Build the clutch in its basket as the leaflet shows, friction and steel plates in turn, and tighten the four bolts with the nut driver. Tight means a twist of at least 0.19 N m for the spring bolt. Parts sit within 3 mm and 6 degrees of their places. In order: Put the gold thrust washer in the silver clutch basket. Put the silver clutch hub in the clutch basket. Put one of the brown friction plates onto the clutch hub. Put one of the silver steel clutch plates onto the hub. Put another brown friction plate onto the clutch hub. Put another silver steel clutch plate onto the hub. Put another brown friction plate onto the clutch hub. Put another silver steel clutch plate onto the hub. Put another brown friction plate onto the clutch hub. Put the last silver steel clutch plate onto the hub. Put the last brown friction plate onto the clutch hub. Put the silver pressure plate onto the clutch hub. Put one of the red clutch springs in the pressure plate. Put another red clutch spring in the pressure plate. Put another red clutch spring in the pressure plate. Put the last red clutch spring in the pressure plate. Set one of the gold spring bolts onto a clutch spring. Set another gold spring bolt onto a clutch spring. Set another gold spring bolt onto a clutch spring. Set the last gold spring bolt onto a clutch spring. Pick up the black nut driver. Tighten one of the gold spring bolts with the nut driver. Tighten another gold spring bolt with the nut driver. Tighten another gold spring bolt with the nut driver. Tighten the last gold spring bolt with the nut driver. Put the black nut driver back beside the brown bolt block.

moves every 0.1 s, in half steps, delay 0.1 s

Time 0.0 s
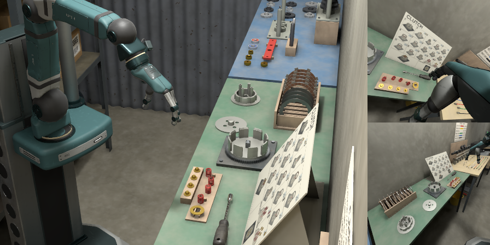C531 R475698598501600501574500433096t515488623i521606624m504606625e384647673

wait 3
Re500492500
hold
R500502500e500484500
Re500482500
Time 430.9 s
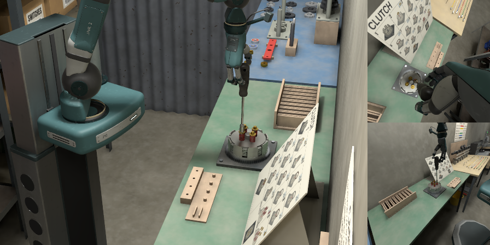C531 R535688639526580554464560428053t515513624i524581626m506581625e442608633

R513500501500384500500
R513500502500386500500
R512500505500386500500
R509500508499384498500
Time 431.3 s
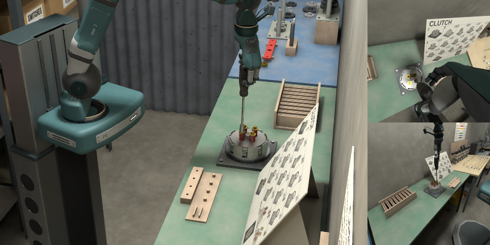C531 R536688639477580556529560426054t515512624i524581626m506581625e449610632

R507500510499384498500
R505500511500384500500
R503500512500386500500
R501500512500386500500
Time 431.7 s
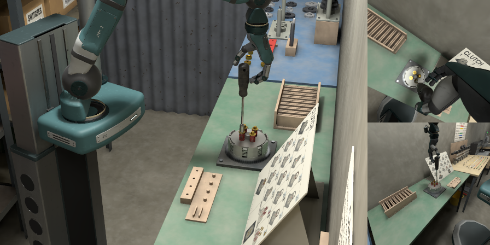C531 R536688640444580521575560472054t515512624i523581626m506581625e455613633

R497500511500384500500
R495500512500384500500
R493500510500386500500
R492500509500386500500
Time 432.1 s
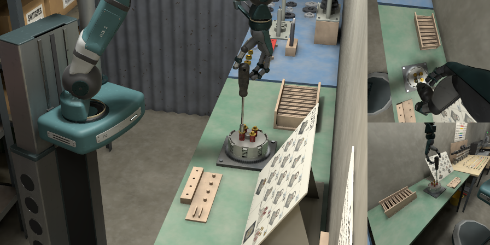C531 R536688640450580467567560544054t515512624i523581626m506581625e457614636

R490500507500386500500
R487500506500386500500
R486500502501384502500
R487498499501384502500
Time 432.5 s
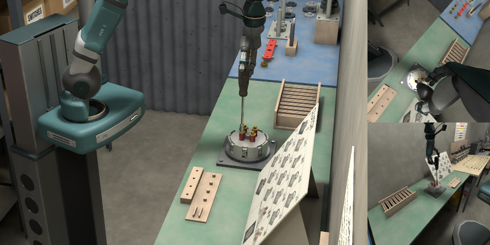C531 R536688641491580441513560579054t515512624i523581626m506581625e453612637

R489500497500384500500
R490502495500386500500
R490502493500386500500
R491504490501386502500
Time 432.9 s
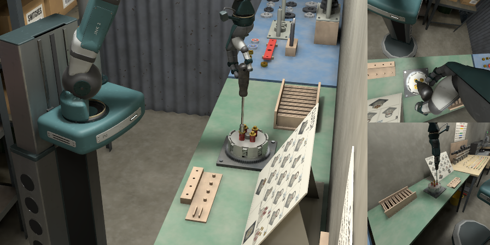C531 R535688640538580453450560562054t515512624i523581626m506581625e446609637

R493504490501384502500
R495504489500392500500
R498504492500432500500
R499500498500474500500
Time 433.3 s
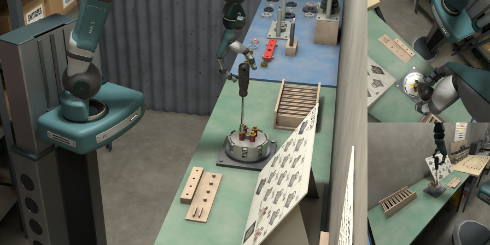C531 R535689640559580489421560514054t515512624i523581626m506581625e442608635

hold
R500500500
hold
hold
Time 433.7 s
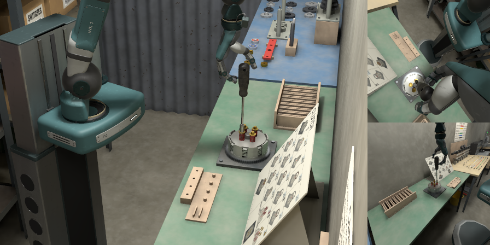C531 R535689640560580496420560505054t515512624i523581626m506581625e441607635

hold
R499500498
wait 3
Rt500506500i500495500m500495500
hold
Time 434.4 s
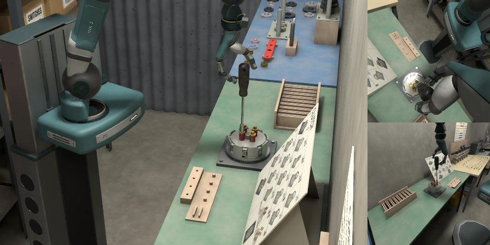C531 R535689640560580496420560505054t515512624i523581626m506581625e441607635

Ri500495500m500495500
Rt500504500i500495500m500495500
Rt500504500i500495500m500495500
Rt500504500i500495500m500495500
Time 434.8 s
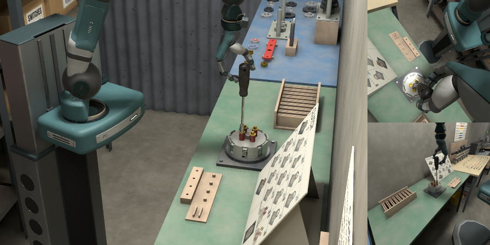C531 R535689640560580496420560505040t515519625i523574626m506574625e441607635

Rt500499500i500494500m500501500
Rt500503499i500499499m500499499
Rt500508499i500498499m500497499
Rt501513498i499496499m500494499
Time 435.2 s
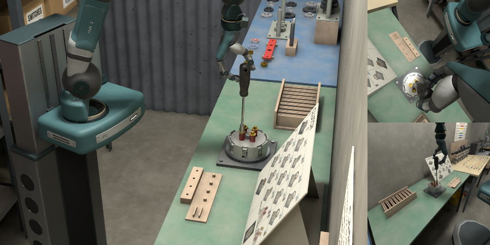C531 R535689640560580496420560505039t515518625i524572626m506574625e441607635

R500500500500508500500t501512498i499494499
R501500504500546500500m500493498
R505502509500590500500m500492498
R508502512499612498500
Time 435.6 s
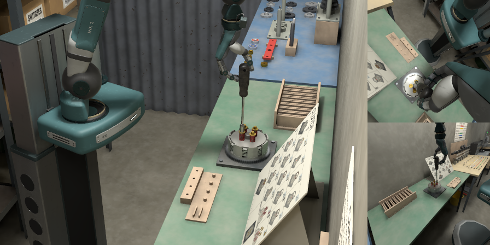C531 R534689640558580488421560516037t515521624i523572625m506574625e442608635

R510500512499618498500
R512500507499618498500
R514502504499618498500
R513502502499620498500
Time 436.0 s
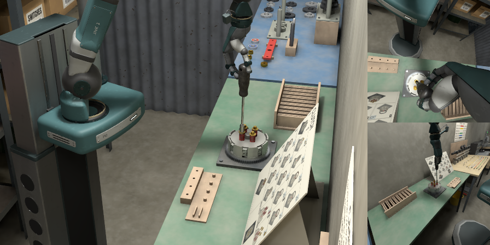C531 R535689640531580449458560568037t515521624i523572625m506574625e449610637

R514500498499618498500
R513500494499618498500
R512502492499620498500
R510500491500618500500
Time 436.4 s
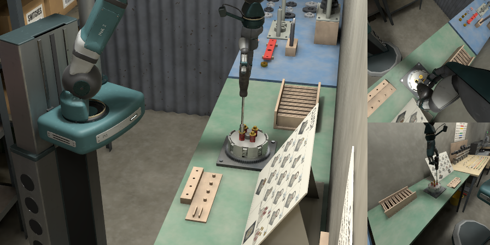C531 R536689641481580443524560576037t515521624i523572625m506574625e455613637

R509500487500618500500
R506500486500618500500
R502500485500618500500
R498500486500618500500
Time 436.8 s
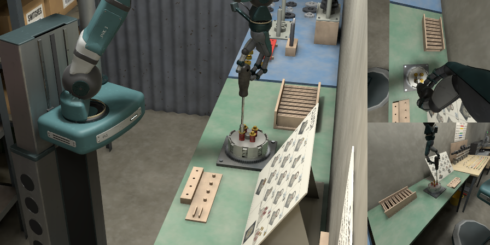C531 R537689640445580476573560532037t515521624i523572625m506574625e458614635

R496500487500618500500
R495500489500618500500
R493500490501616502500
R491500490501618502500
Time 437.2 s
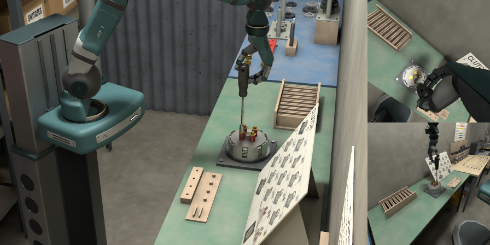C531 R536689639446580526572560465036t515521624i523571625m506574625e455613632

R490500493501618502500
R486500496501618502500
R487500498500618500500
R488500501500618500500
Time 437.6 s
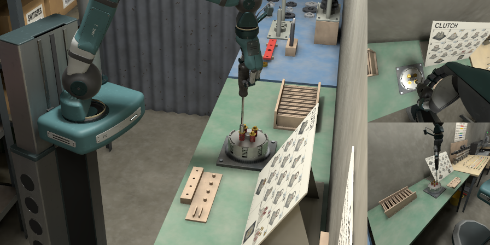C531 R536689639484580558522560423036t515521624i523571625m506574625e448610632

R487500504501618502500
R490502507501618502500
R493500510500618500500
R493500512500618500500
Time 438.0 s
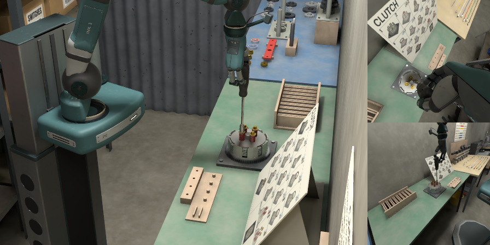C531 R535689639533580550456560433037t515521624i523571625m506574625e441607633

R495500512500610500500
R500500506500570500500
hold
R502500499
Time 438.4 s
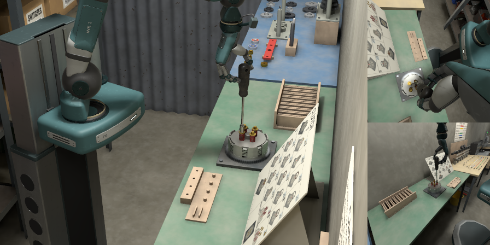C531 R534689639558580516422560479036t515521624i523571625m506574625e440607634

hold
R501500502499500498500t500508499i500496500m500494499
Rt500503500i500499500m500498500
R502498499499498498500t500499500i500501500m500501500
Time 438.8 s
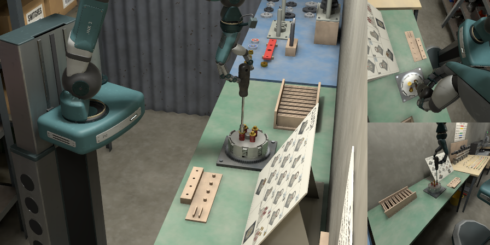C531 R534689639558580515422559481037t515521624i524572626m506574625e440607634

R501496498499486498500t500497500i500503500m500503500
R503496495499466498500t500495500i500505500m500505500
R504494493500432500500t500492500i500509500m500507500
R505494490500402500500t500494500i500507500m500505500
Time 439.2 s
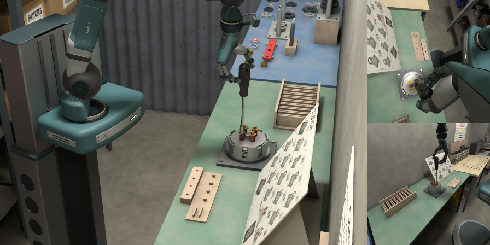C531 R535689639555580525427560467045t515517624i524576626m506578626e440607634

R508498491500388500500t500497500i500504500
R509500493500384500500
R512500497500386500500
R512500499500384500500
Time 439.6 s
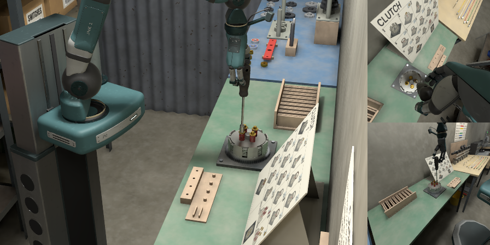C531 R535688639514580558480560422054t515512624i524581626m506581626e444608632

R513500501499386498500
R511498503499386498500
R510500505500386500500
R510500507500384500500
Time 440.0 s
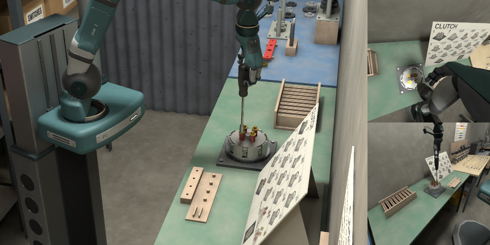C531 R536688639472580553537560429054t515512624i524581626m506581626e449610632

R509500508500384500500
R505500511500384500500
R501500512500384500500
R501500512500386500500
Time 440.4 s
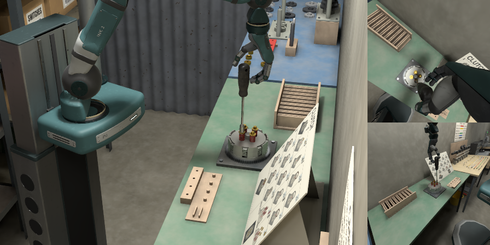C531 R536688640440580508579560489054t515512624i524581626m506581626e457614633

R499500511500386500500
R495500512500384500500
R493500510500386500500
R490500509500386500500
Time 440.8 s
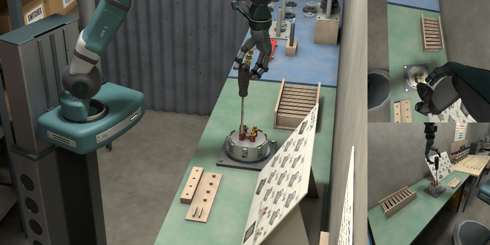C531 R536688640450580467566560544054t515512624i524581626m506581626e458614635

R490500507500386500500
R489500505500384500500
R488498501500384500500
R487498499500386500500
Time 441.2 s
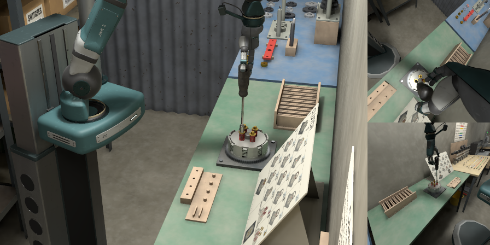C531 R536688641498580440504560580054t515512624i524581626m506581626e453612637

R487500498501386502500
R488502495501384502500
R490504493500386500500
R491504490500386500500
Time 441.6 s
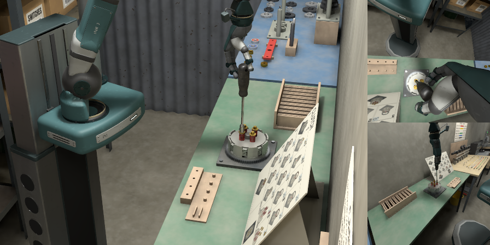C531 R535688641538580453449560562054t515512624i524581626m506581626e448610637

R493504490500384500500
R497504488501392502500
R498504492501432502500
R499502498500474500500
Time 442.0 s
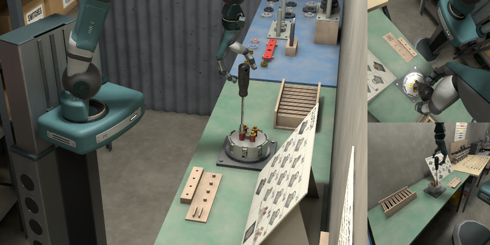C531 R535689640560580493420560509054t515512624i524581626m506581626e442608635

R500500500
hold
Rt500506500i500495500m500495500
hold
Rt500506500i500495500m500495500
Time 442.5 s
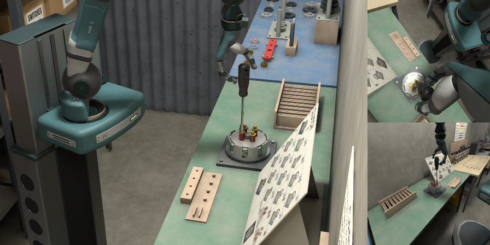C531 R535689640560580496420560505052t515513624i524580626m506581626e441607635

Rt500504500i500495500m500495500
Rt500504500i500494500m500495500
Rt500504500i500494500m500494500
Rt500499500i500494500m500500499
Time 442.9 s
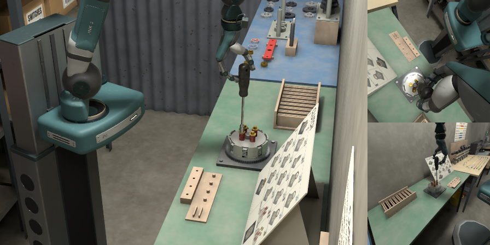C531 R535689640560580496420560505040t515519625i524573626m506575626e441607635

Rt500504499i500498499m500498499
Rt501509498i499497499m500496498
Rt501510498m500496499
R500500500500508500500m500495499
